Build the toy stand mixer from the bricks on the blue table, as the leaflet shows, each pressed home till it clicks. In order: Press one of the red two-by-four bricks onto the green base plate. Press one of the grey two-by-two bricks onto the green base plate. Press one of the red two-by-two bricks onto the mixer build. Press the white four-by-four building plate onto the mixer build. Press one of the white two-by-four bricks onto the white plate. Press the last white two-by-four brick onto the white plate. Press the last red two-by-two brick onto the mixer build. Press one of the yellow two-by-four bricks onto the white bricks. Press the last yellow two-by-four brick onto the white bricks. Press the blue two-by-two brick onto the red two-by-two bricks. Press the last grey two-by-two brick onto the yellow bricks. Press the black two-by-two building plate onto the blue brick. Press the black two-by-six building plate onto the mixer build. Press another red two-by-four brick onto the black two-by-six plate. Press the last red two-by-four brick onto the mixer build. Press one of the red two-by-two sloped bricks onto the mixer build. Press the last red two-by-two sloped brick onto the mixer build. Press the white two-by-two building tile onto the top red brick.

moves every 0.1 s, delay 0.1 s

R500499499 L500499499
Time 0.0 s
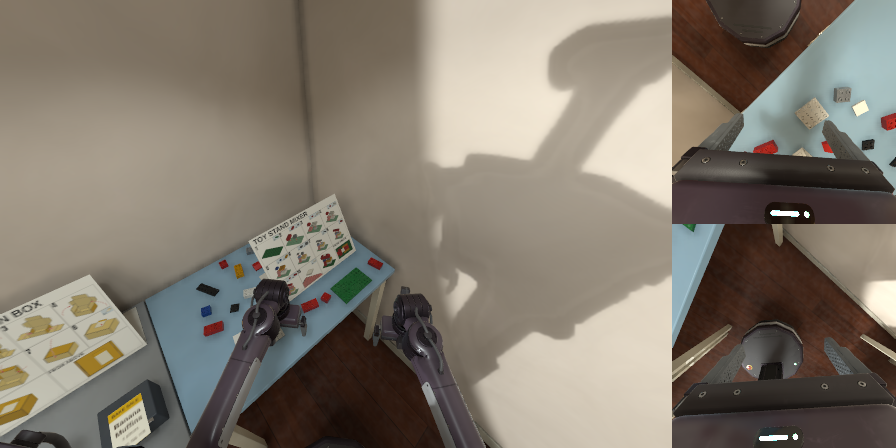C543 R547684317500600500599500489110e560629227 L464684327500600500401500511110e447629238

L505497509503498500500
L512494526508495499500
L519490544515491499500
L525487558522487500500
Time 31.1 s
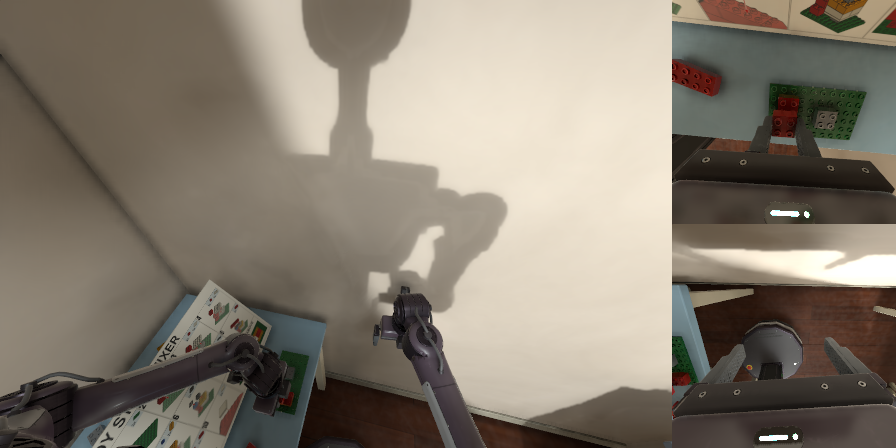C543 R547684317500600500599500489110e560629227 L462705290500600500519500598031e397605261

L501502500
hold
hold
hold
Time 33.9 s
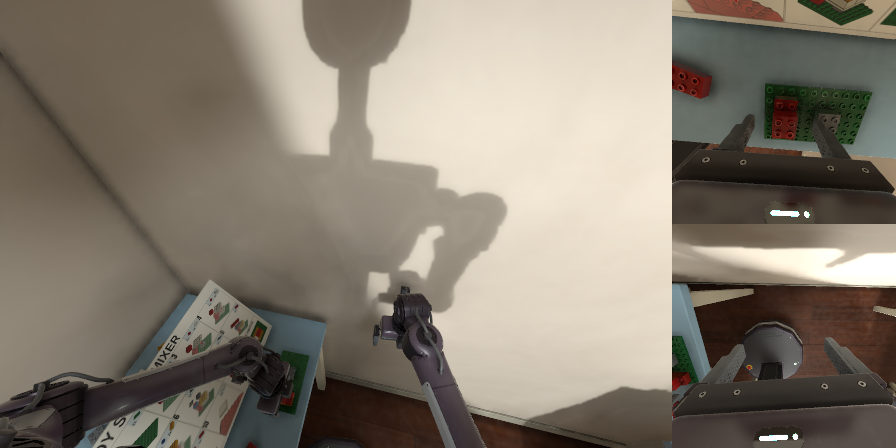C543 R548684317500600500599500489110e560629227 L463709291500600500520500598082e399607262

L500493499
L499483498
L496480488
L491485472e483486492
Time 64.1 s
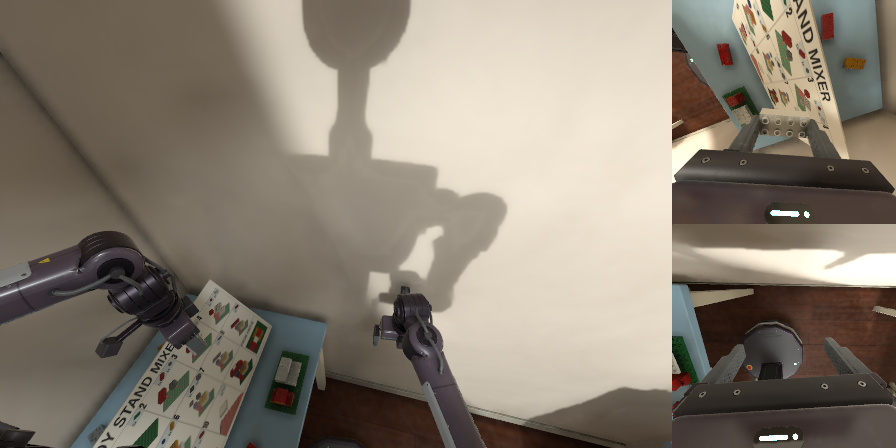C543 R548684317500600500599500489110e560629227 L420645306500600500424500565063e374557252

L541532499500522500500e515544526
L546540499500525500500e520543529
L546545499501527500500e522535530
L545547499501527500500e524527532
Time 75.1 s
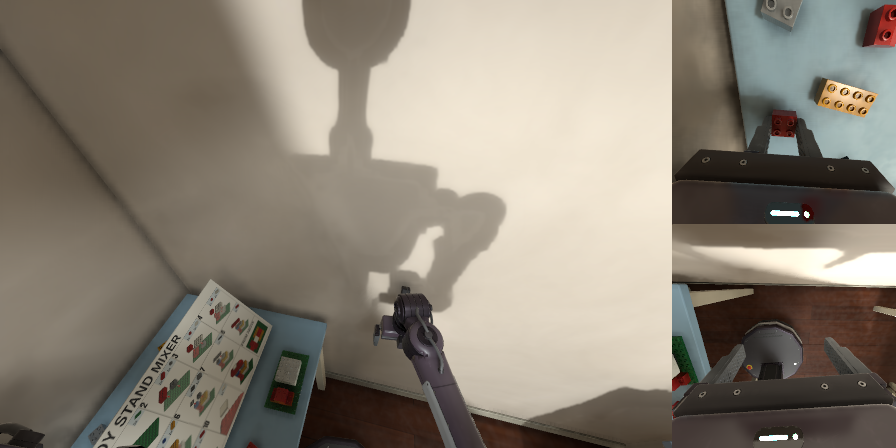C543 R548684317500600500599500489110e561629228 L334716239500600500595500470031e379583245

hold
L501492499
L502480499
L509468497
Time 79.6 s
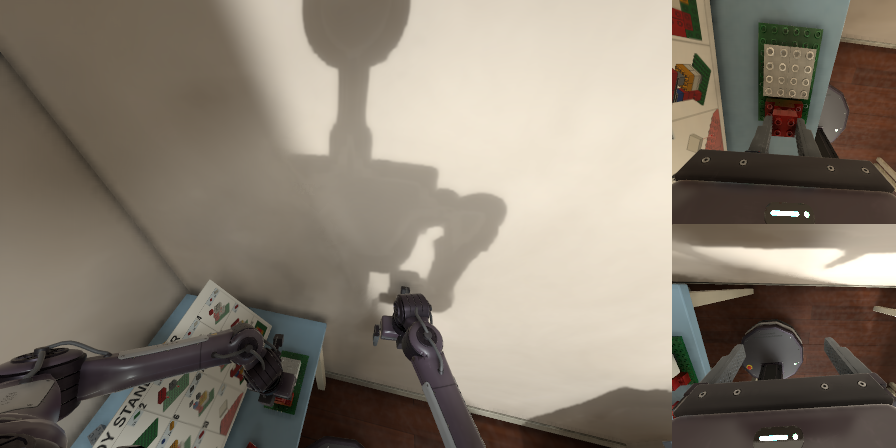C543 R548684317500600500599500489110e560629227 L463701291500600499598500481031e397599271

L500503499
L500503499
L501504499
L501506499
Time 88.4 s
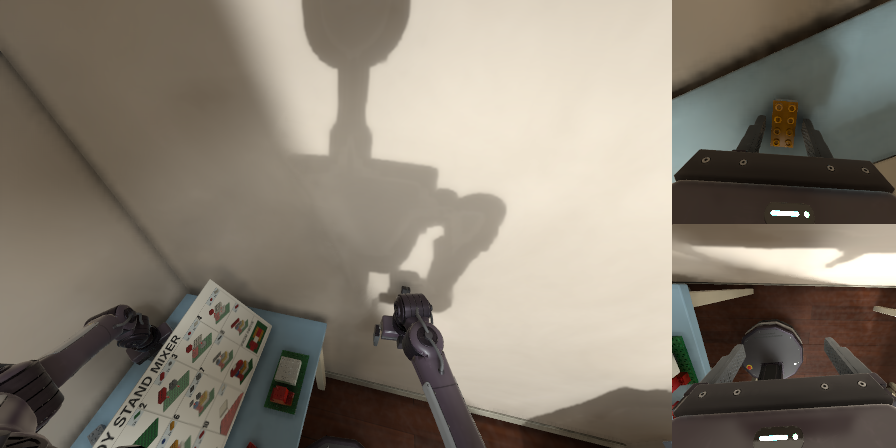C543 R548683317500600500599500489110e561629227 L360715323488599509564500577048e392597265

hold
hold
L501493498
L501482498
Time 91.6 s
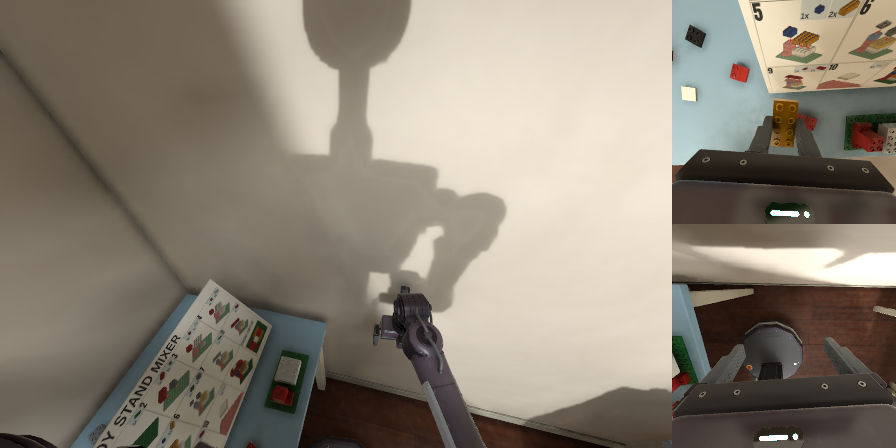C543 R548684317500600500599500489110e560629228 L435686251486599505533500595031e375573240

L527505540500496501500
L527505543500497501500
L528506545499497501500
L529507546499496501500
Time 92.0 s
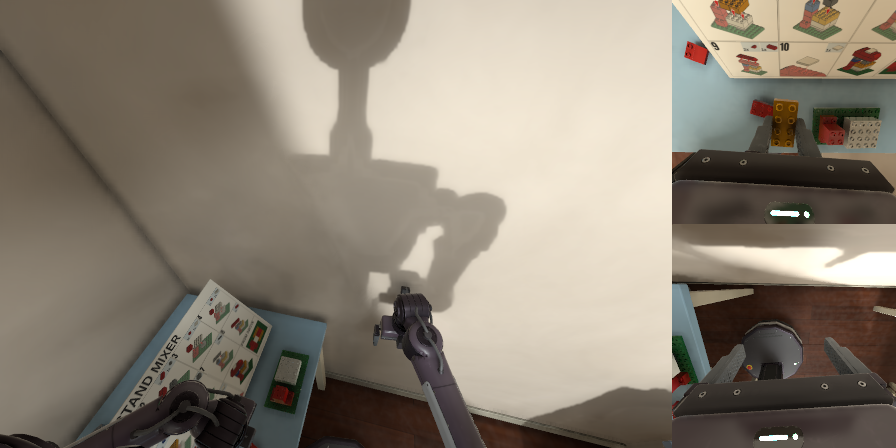C542 R548684317500600500599500489110e560629228 L447688271485599505527499596031e390600229

L530507547500496500500e579552504
L530507547500497500500e569535509
L526508540500498500500e544520517
L521509533501498501500e517509524
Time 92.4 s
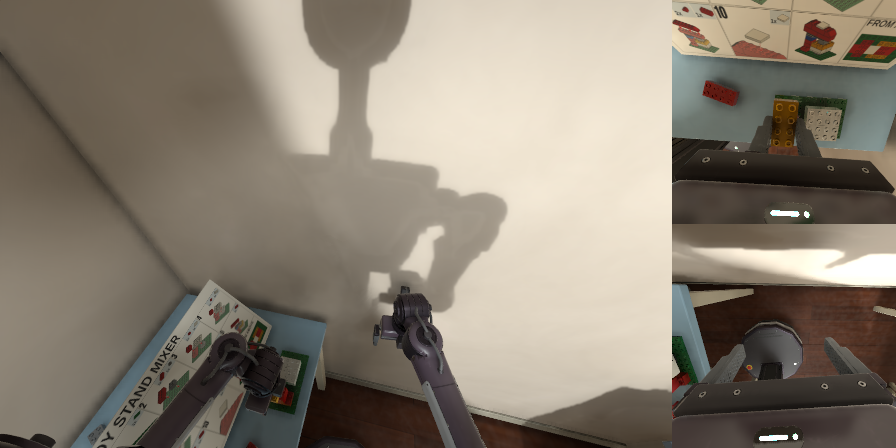C543 R548684317500600500599500489110e560629227 L459692292485599502521501598031e423624229

L513509522e501502522
L506507511e493499516
L501506503e491497510
L500504499500500499500e493498506
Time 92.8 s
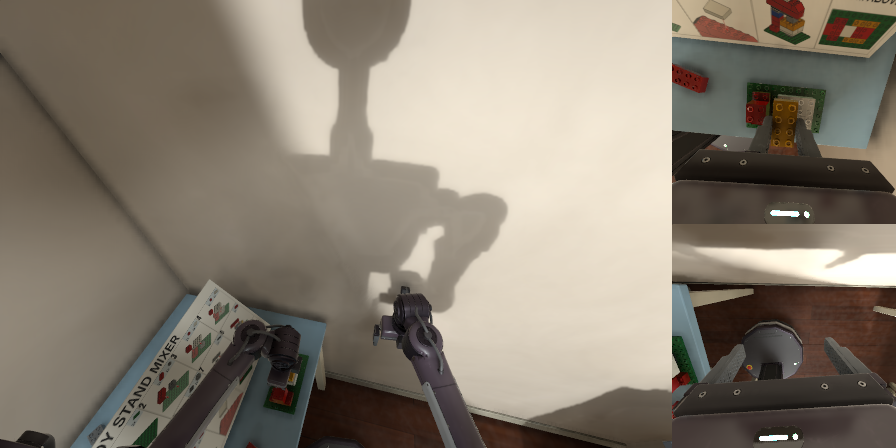C543 R547684317500600500599500489110e560629227 L465695302484599503519500598031e427626237

L500502498e496499503
hold
hold
hold
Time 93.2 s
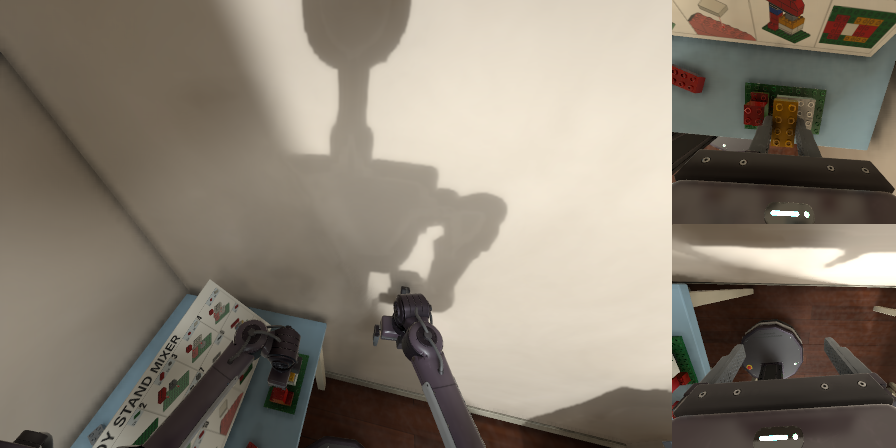C543 R548684317500600500599500489110e560629227 L465697303485599503519500598031e425625239

hold
hold
L500500499
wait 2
L501503500500501500500
L500507500
L500508500
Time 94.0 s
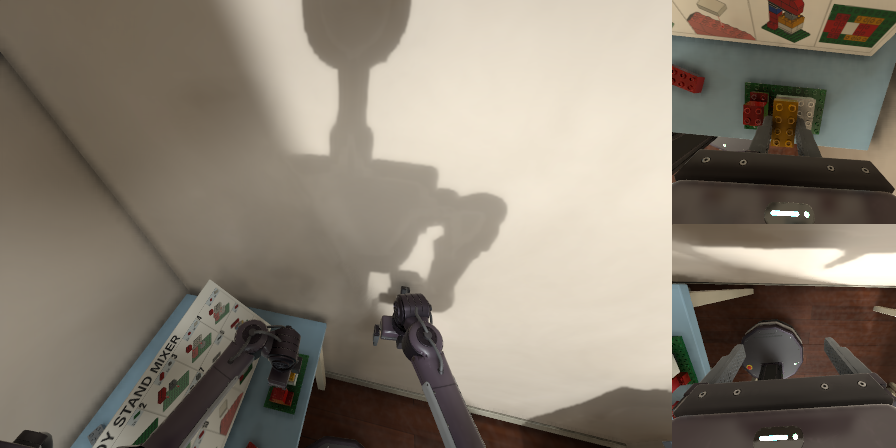C543 R547684317500600500599500489110e560629227 L465697303485599502520500598031e424625239

L500507499
L500505499
hold
L500503499
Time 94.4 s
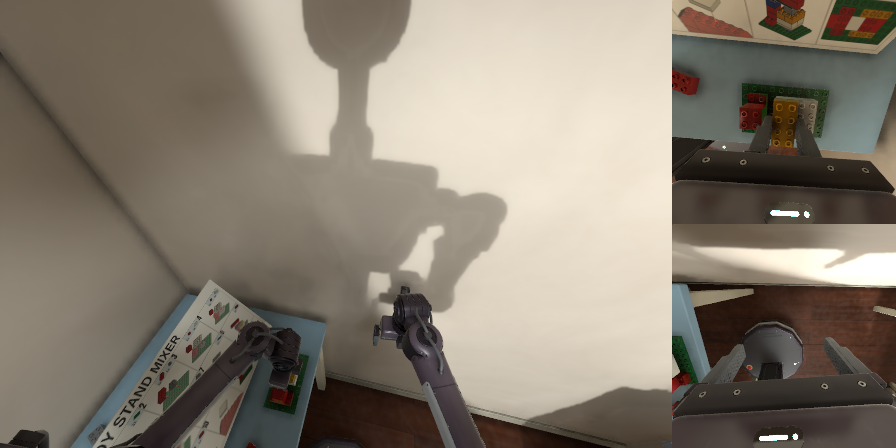C543 R548684317500600500599500489110e560629227 L465701303485599502520501598031e421624242

L500505499
L500508499
L501512499
hold
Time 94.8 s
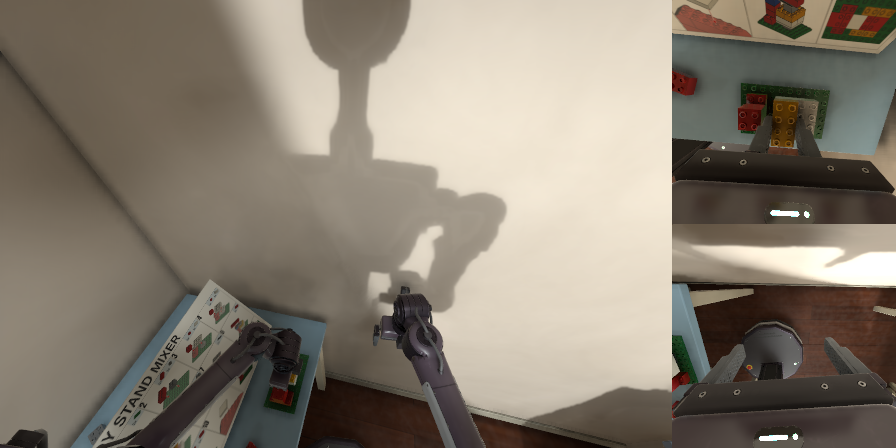C542 R547684317500600500599500489110e560629228 L465702304485599503520500598031e420623244

hold
L501505499
L500501499
hold
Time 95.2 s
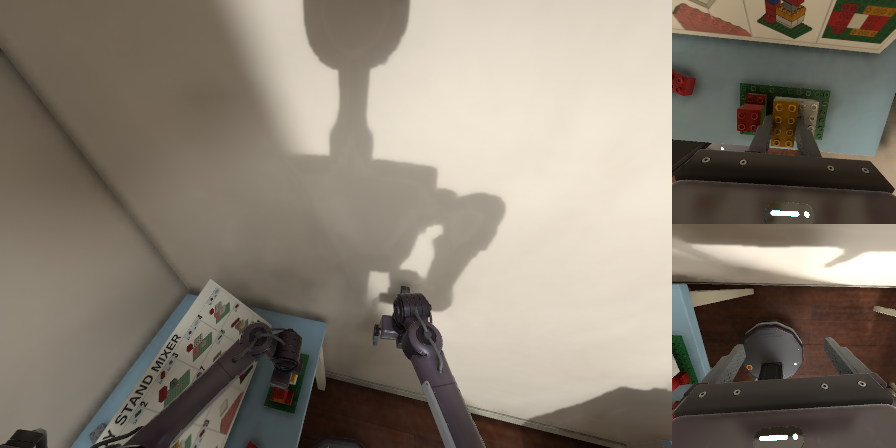C542 R548684318500600500599500489110e560629229 L465703304484599503520500598031e419623245

L500500499
hold
hold
L501500498500500500510
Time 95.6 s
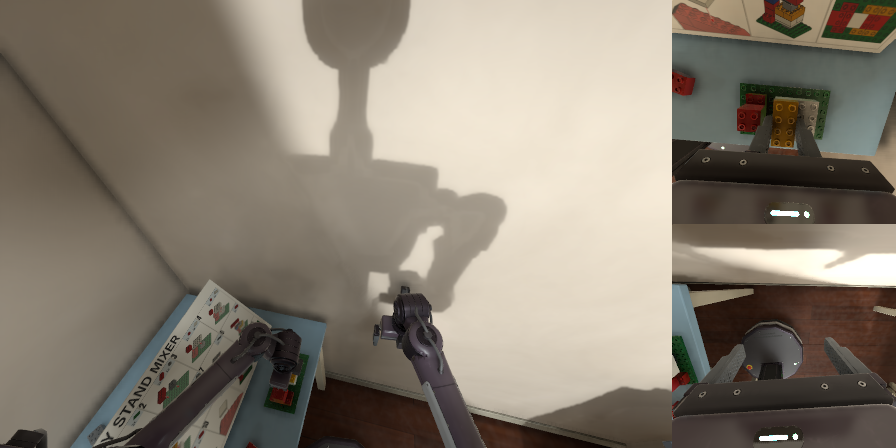C543 R548684317500600500599500489110e560629227 L465702303485599503520500598031e419623244

L501500498500500500507
hold
L500500499
L500498500
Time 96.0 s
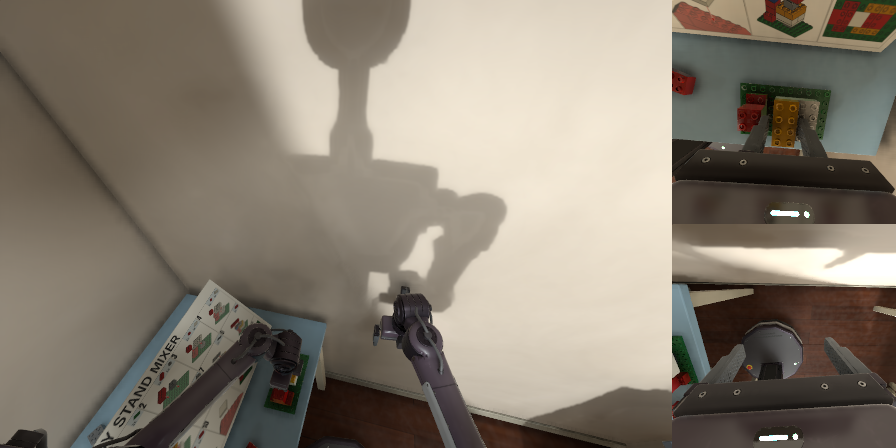C543 R548684317500600500599500489110e560629227 L465703303485599503520500598041e419623244

L501487500
L500478497
L493479485500498500500
L484486472500496500500e501498462
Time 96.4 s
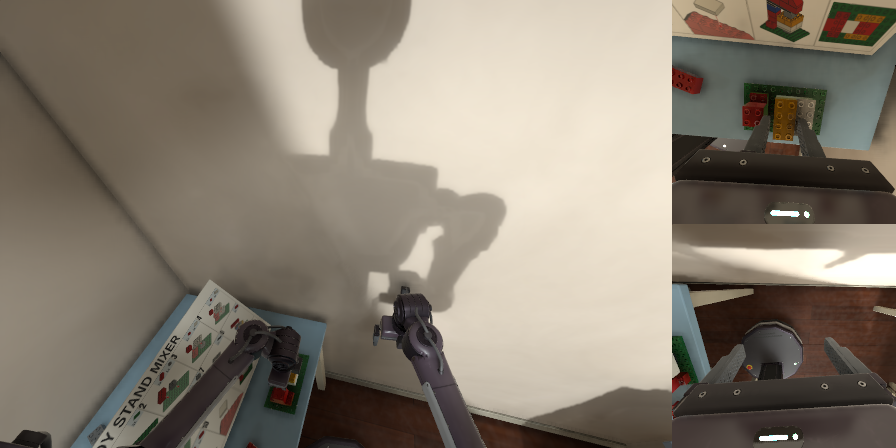C543 R548684317500600500599500489110e560629227 L465697302485599503519500598038e423625240

L476493459500492500500e482488457
L470497449500489499500e464477459
L467498445500488499500
L467498444500488499500
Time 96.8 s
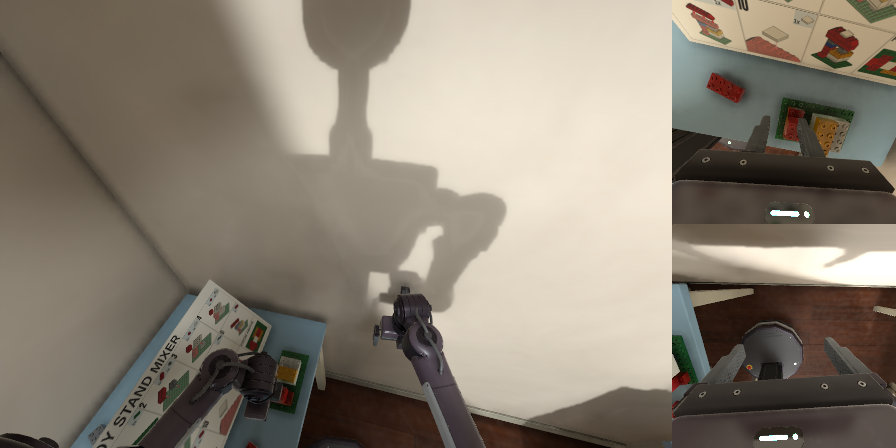C543 R547684317500600500599500489110e560629227 L454694283486599501506500600038e416620222

L469499443500488498500
L469499442500487498500
L469498442500487498500
L469498443500487498500e458433521
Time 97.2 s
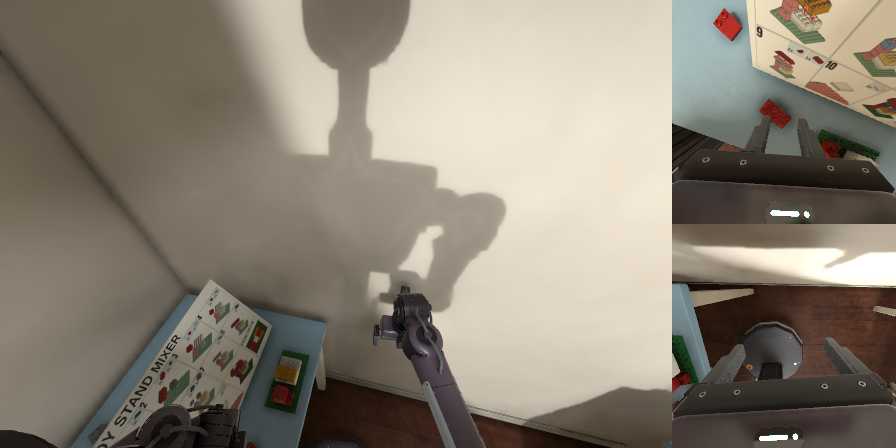C543 R548684317500600500599500489110e560629228 L440693259489599498487500599038e390595215

L468499444501486499500e466440541
L466500447501486499500e476452554
L458501453501485498500e486462553
L451503460501483498500e494472542
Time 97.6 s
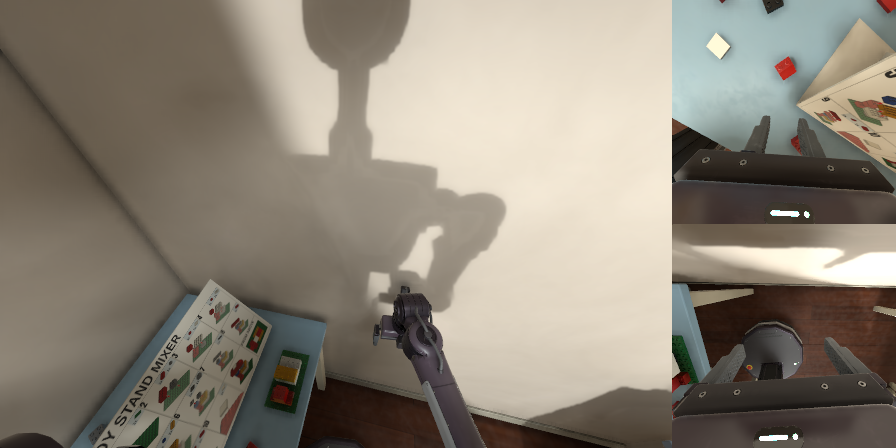C542 R548684318500600500599500489110e560629228 L425693235492600497466500594038e375569232

L445506469501482499500e499481529
L441509479502482499500e500487519
L439510491502482498500e500490513
L439511502501482498500
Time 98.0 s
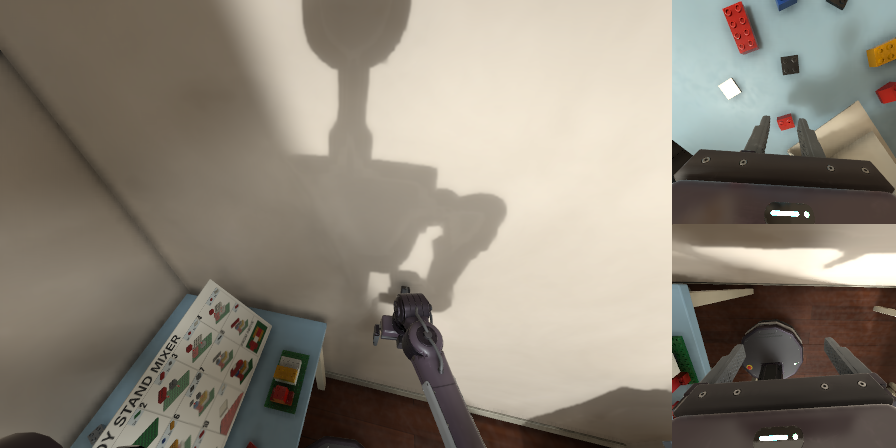C543 R548683317500600500599500489110e560629228 L400696223495600497442500581038e373559245

L441512514501482499500
L443513522501482499500
L445512529501483499500
L449512532502485499500
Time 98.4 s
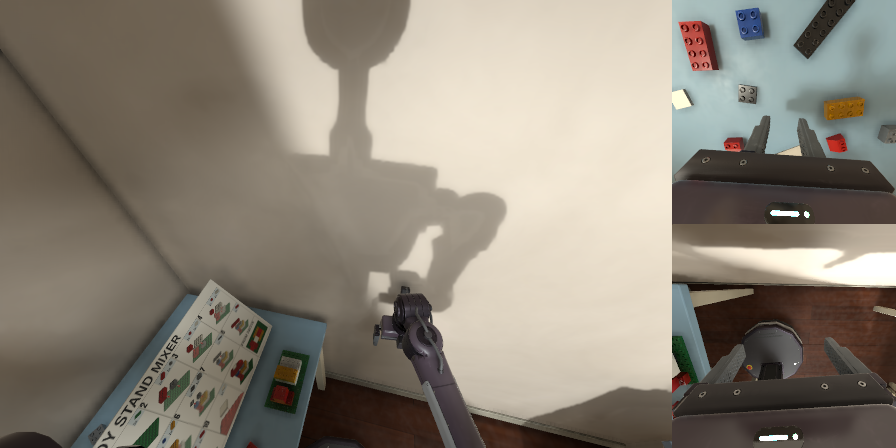C543 R548684317500600500599500489110e561629228 L373702231499600498422500563038e374558247

L458512529502487500500e501513491
L467511523501489500500e502516493
L479509515500494500500
L490507509500497500500
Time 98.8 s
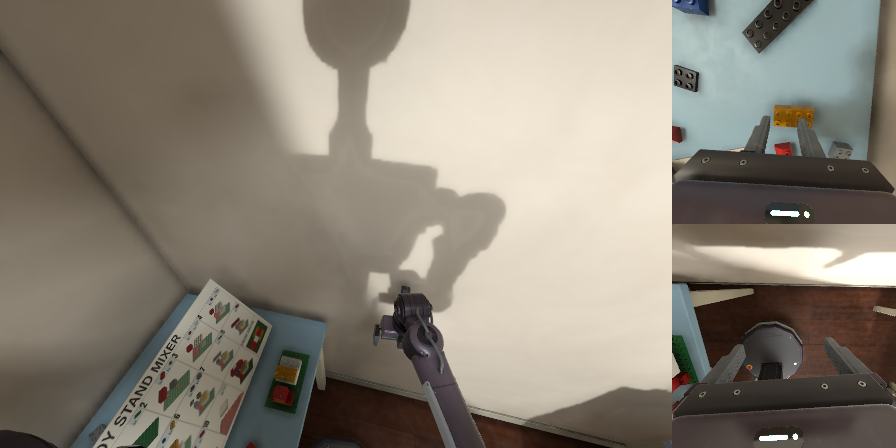C543 R548683317500600500599500489110e561629228 L356707243500600500412500547038e374563244

L497503502
L500500501
hold
hold
L501499499501500500540
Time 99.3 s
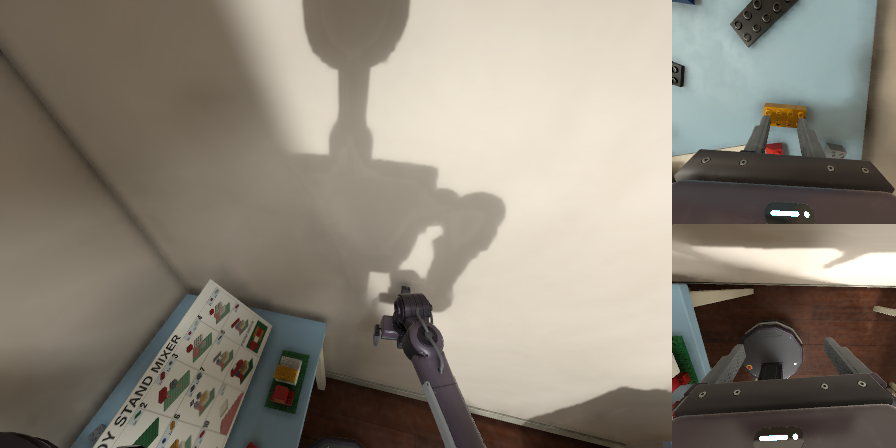C543 R548684317500600500599500489110e561629228 L354709244500600499411501546038e374565243

L501499499501500500540
L501499499500500500540
L501499499500500500537
hold
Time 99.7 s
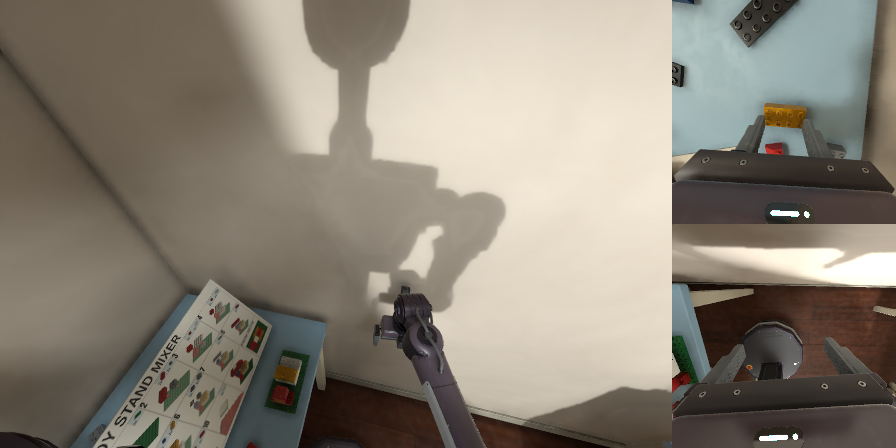C543 R548684317500600500599500489110e561629228 L354709244500600500411500546059e374565243

hold
hold
hold
L500503500500501501500
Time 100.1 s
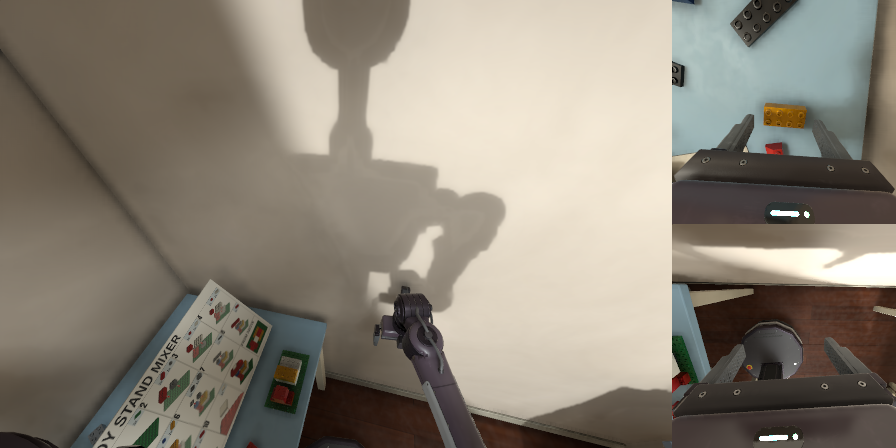C543 R548684317500600500599500489110e561629228 L354709244501600500411501546081e374565243

L500511500
L501515499
L501514498
L500509499
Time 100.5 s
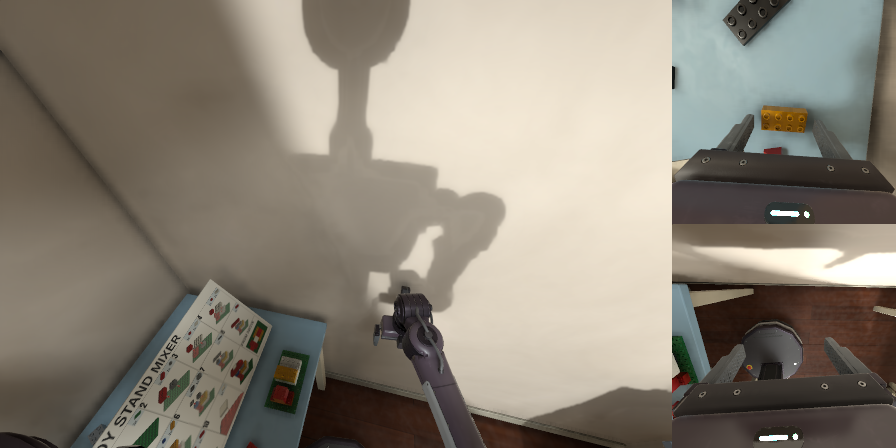C543 R548684317500600500599500489110e561629228 L354713244500600500411500546081e375570240

L501503499
hold
L501499499
L501499499501500500500
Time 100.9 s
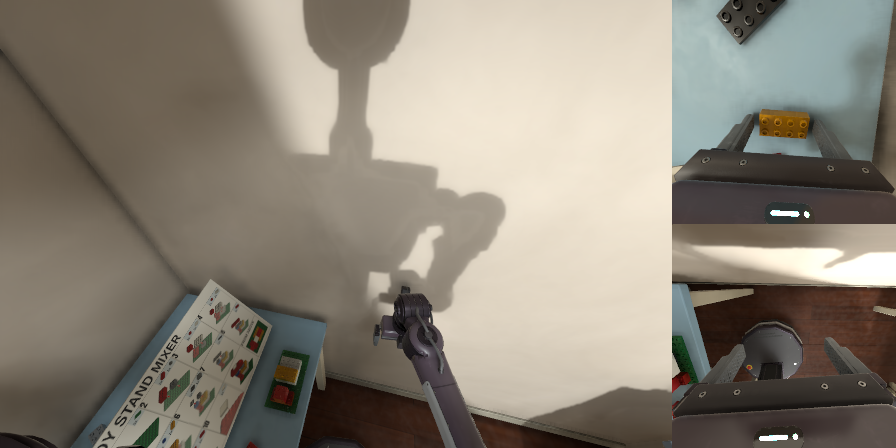C543 R548684317500600500599500489110e561629228 L354716244500600500411500547081e376573239

hold
hold
L500499499500500500469
hold
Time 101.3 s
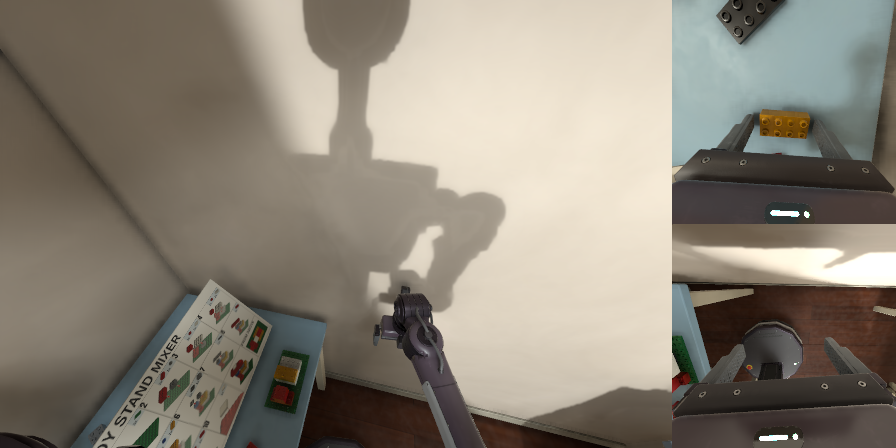C543 R548684317500600500599500489110e561629228 L354716244500600501411500547081e376573239

L501499500
hold
hold
hold
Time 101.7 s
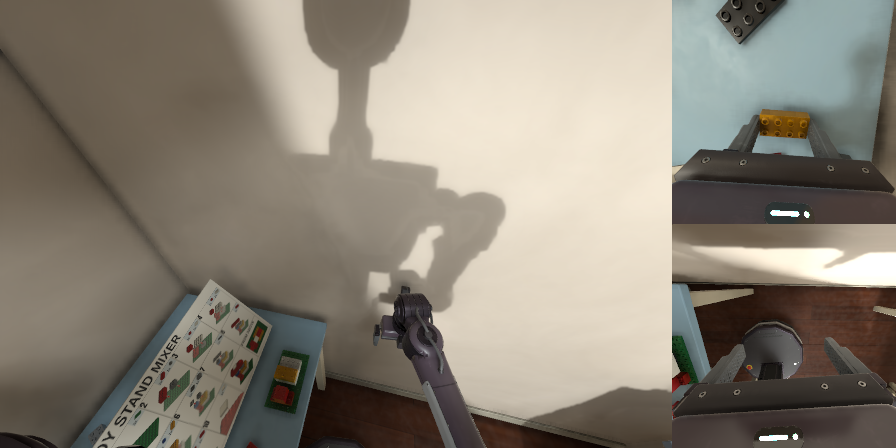C543 R548684317500600500599500489110e561629228 L354716244500600500411500547063e376573239

L501492498
L502481498
L511474492500499500500
L528472481500498500500
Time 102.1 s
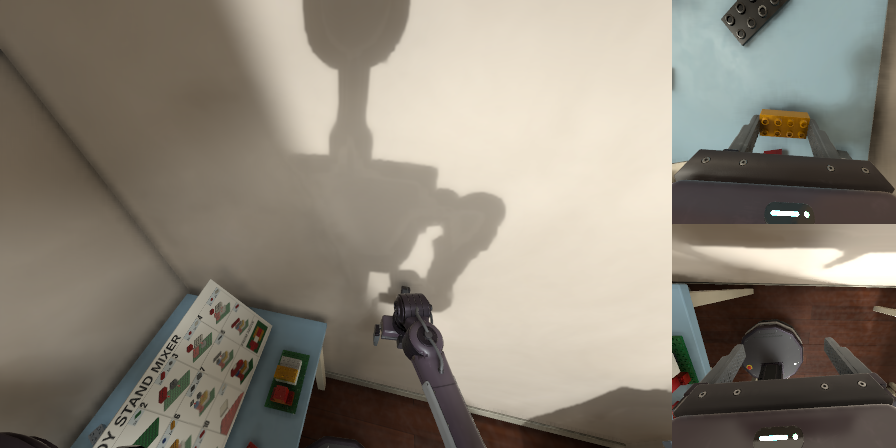C543 R548684317500600500599500489110e561629228 L354712244500600500411500546063e375569241

L542476472500497500500
L551482468500496500500
L557486470501495500500
L561486475501496500500
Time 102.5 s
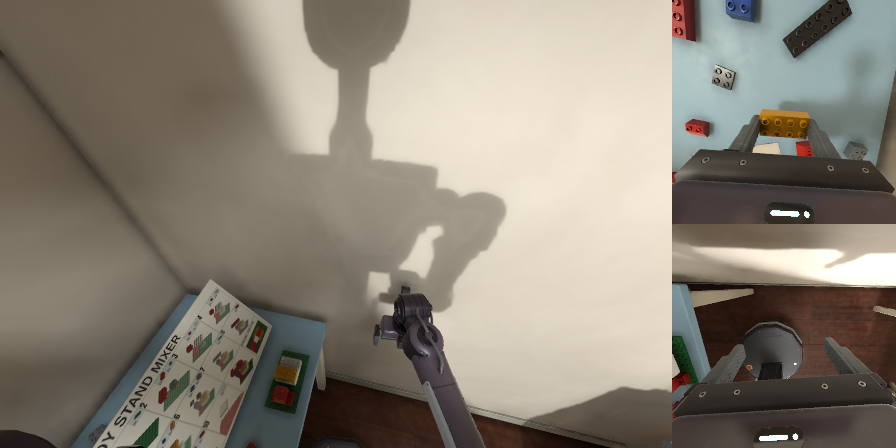C543 R548684317500600500599500489110e561629227 L370702234499600500409500543063e374558247

L562486482500496500500
L564486490500496499500
L565487498500495499500
L565488506500496500500
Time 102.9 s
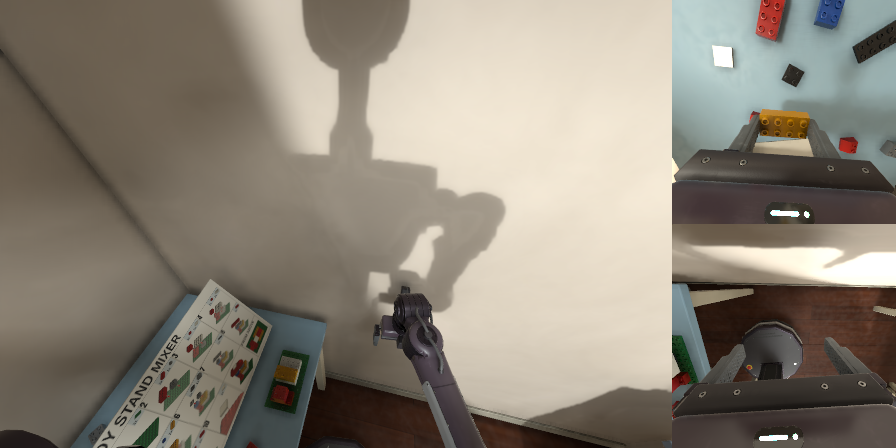C543 R548684317500600500599500489110e561629228 L397696226500600500407499536063e374558247

L562489517500496500500
L557491529500497500500
L549494540500497499500
L542497549500497499500
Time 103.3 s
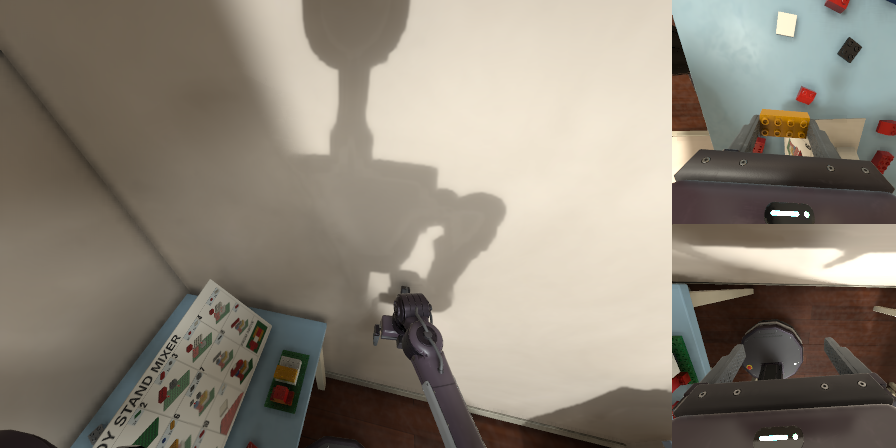C542 R548684317500600500599500489110e560629228 L424691233499600500405499531063e373563243

L536500555
L532500557499498500500
L530500557499498500500
L529500557500498501500
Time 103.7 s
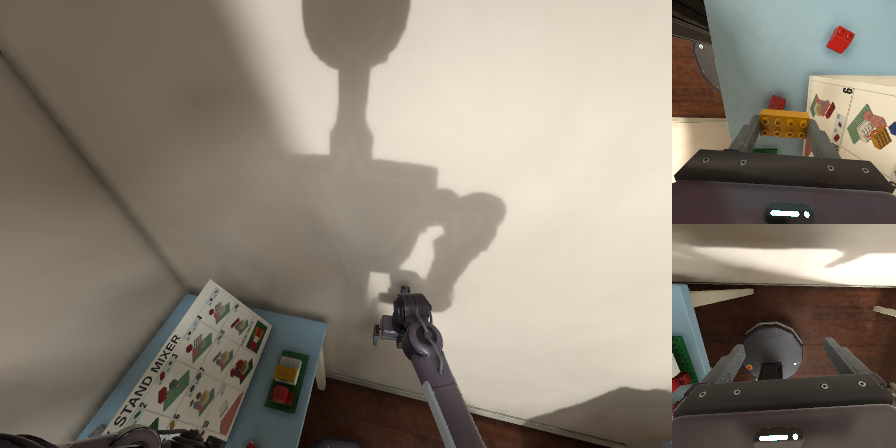C543 R548684317500600500599500489110e560629228 L441691257500600500404500527063e376577240

L529501557500498501500
L529502558499498500500
L528502558499498500500
L528501557500498501500
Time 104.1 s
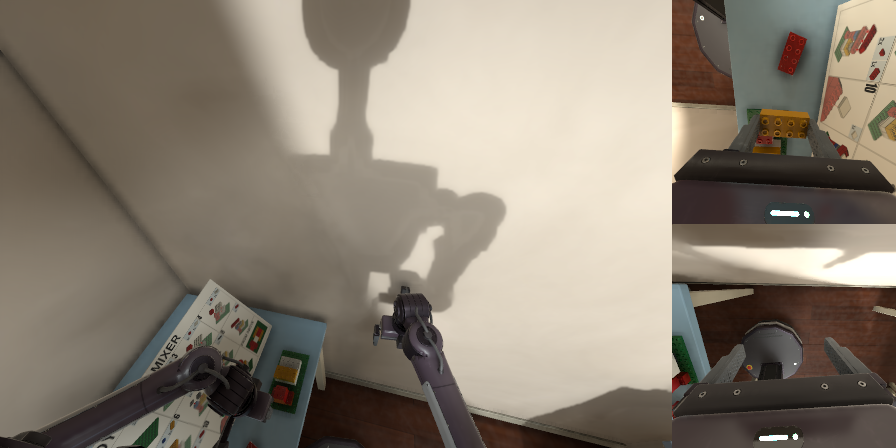C543 R548684317500600500599500489110e560629228 L453691283500600500403500523063e391602243

L526502552500498501500e536521544
L523503544e529510541
L516504532501499500500e522506527
L510506517
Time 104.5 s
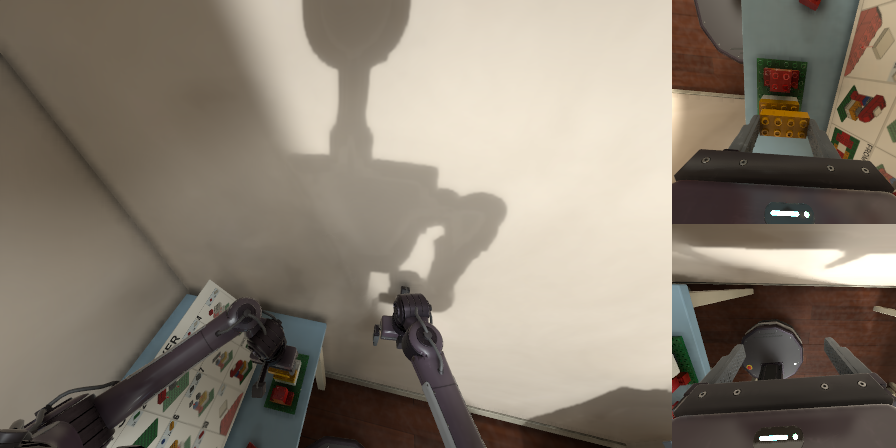C543 R547684317500600500599500489110e560629227 L464693306500600500402500521063e407613260

L504506507
L501504502
hold
hold
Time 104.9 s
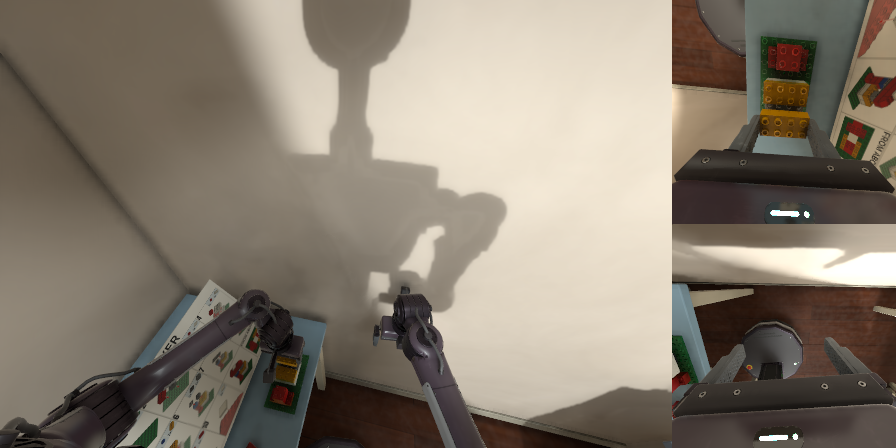C543 R548684317500600500599500489110e560629227 L467695312500600500402500520063e410615263

hold
L501505499
L500510498
L500511498
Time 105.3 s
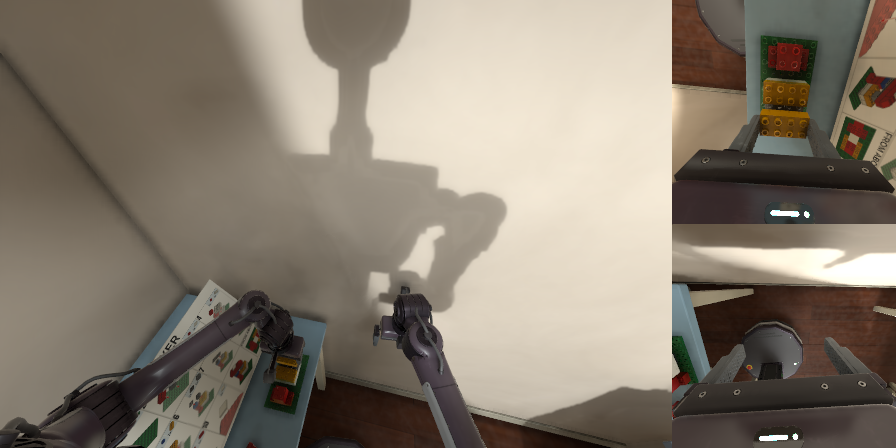C543 R548684317500600500599500489110e560629227 L467696312500600500402500520063e411615263

L500510498
L501506498500499500500
L500501497
L500500498500500500500
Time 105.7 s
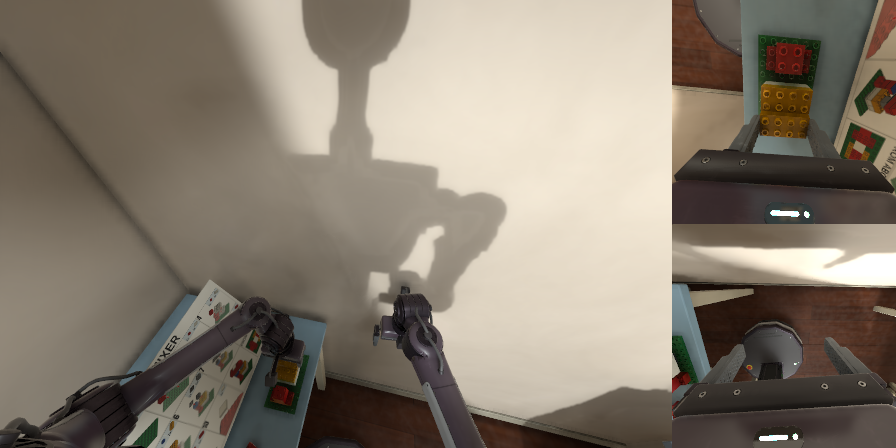C543 R548684317500600500599500489110e560629227 L467701311500600500402500520063e411615262

L500501499
L501503499
L501505499
L500508499
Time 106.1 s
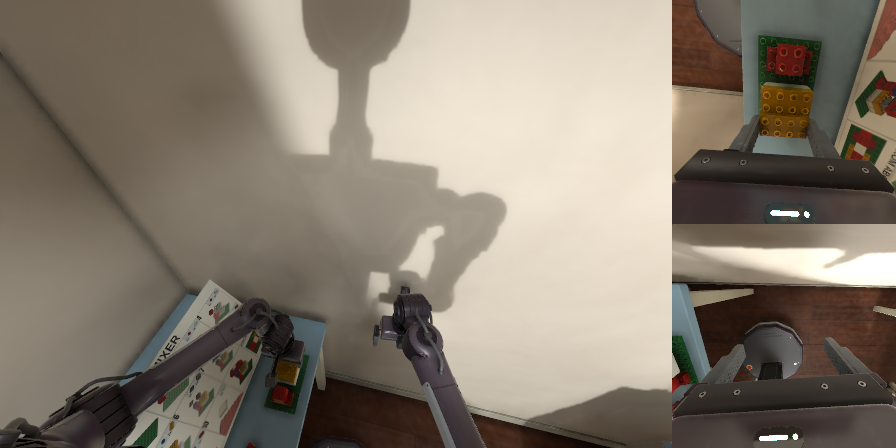C543 R548684317500600500599500489110e560629227 L467702311500600500402500520063e411615262

L500511499
L500511499
hold
L500504498
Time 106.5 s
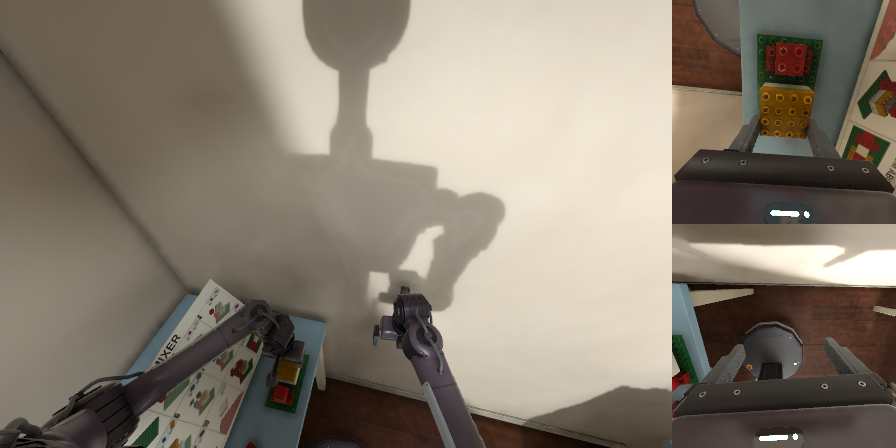C542 R548684318500600500599500489110e560629228 L467703312500600500402500520063e411615263

L500501498
L500500498
hold
hold
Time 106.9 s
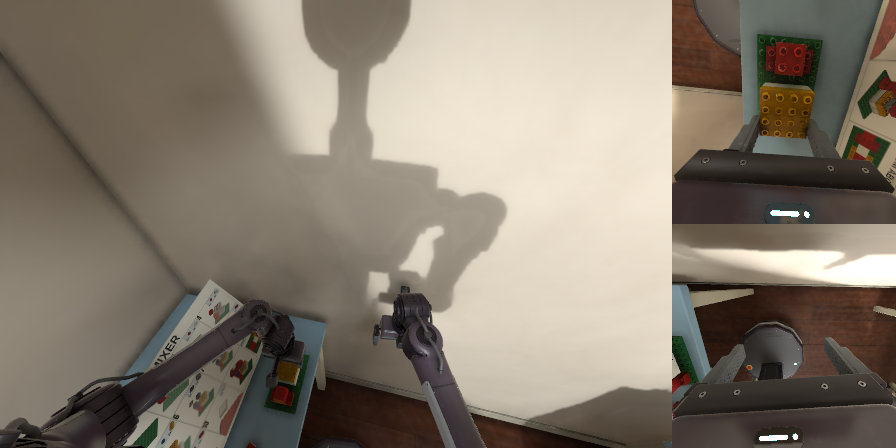C543 R548684317500600500599500489110e560629227 L467703311500600500402500520063e411615262

L500500498500500500519
hold
hold
hold
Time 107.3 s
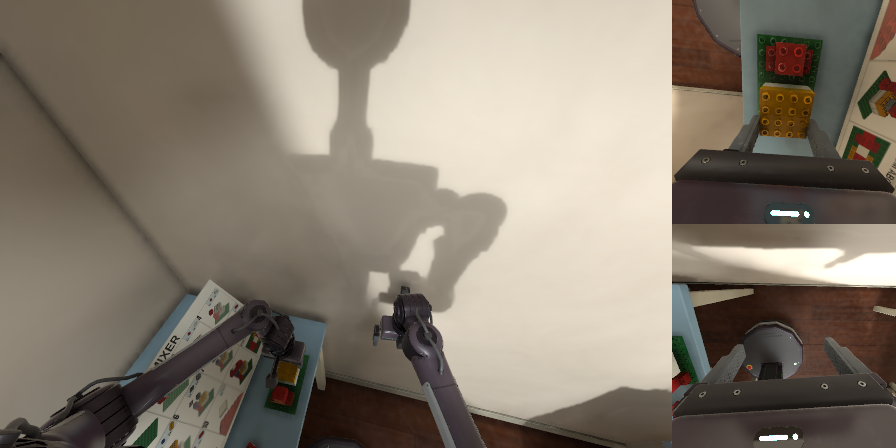C543 R548684317500600500599500489110e560629227 L467703311500600500402500520063e411615262

hold
hold
L500493499
L499481497
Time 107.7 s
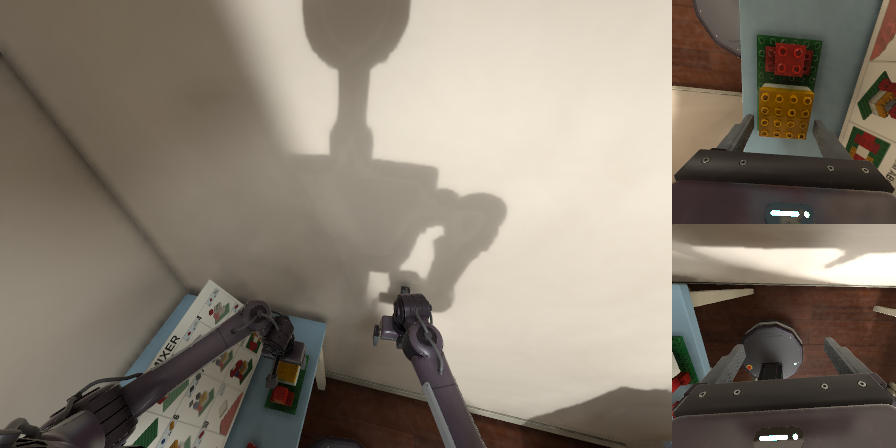C543 R548684317500600500599500489110e560629227 L467703311500600500402500520082e411615262

L494477485500501500500
L487482466500502500500
L480490450500502500500
L475495441500503500500
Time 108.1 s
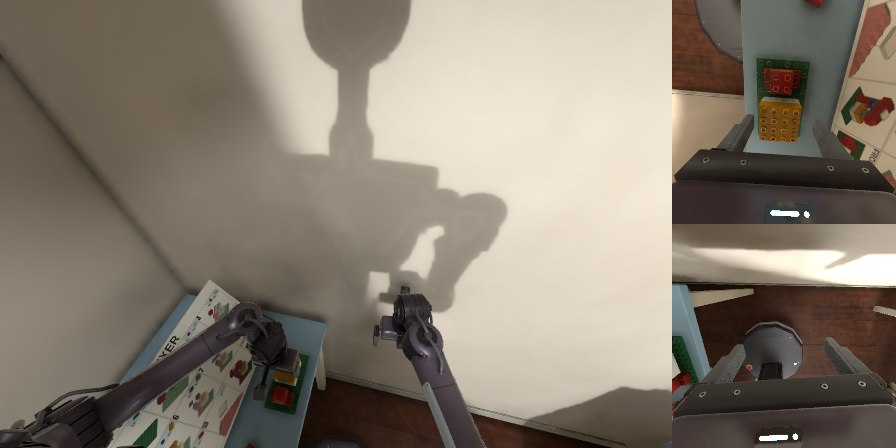C543 R547684317500600500599500489110e560629227 L463695301500600500402500521082e405613257

L473498436500504500500
L474499436500503500500
L475499437500503500500
L475499437500504500500
